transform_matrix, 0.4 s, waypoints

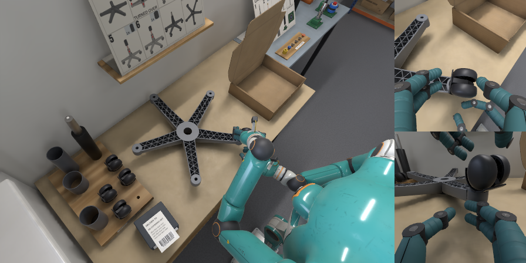R 416 -108 53, 99 12 -10, 12 -99 1, 13, tips 0 -16 146, 12 15 146, -12 14 146. L 458 -135 150, 44 -54 -72, -77 -64 1, 54, tips 0 34 144, 12 -37 147, -12 -37 146. Base. Camera 311 385 943, 31 -41 -86, -73 -68 6
right matrix: 0.095 0.120 0.988 0.416 0.017 -0.993 0.119 -0.108 0.995 0.005 -0.096 0.053; gripper: 0.013; thumb: 0.000 -0.016 0.146; index: 0.012 0.015 0.146; middle: -0.012 0.014 0.146
left matrix: 0.468 -0.766 0.440 0.458 -0.546 -0.643 -0.537 -0.135 0.695 0.011 -0.719 0.150; gripper: 0.054; thumb: 0.000 0.034 0.144; index: 0.012 -0.037 0.147; middle: -0.012 -0.037 0.146
base: 0.000 0.000 0.000

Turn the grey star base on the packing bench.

right matrix: 0.127 0.027 0.992 0.452 0.014 -1.000 0.025 -0.079 0.992 0.011 -0.127 0.055; gripper: 0.012; index: 0.012 0.014 0.147; middle: -0.012 0.014 0.147
left matrix: 0.546 -0.656 0.521 0.491 -0.465 -0.755 -0.463 -0.058 0.697 0.010 -0.717 0.172; gripper: 0.063; thumb: 0.000 0.040 0.145; index: 0.012 -0.040 0.147; middle: -0.012 -0.041 0.146
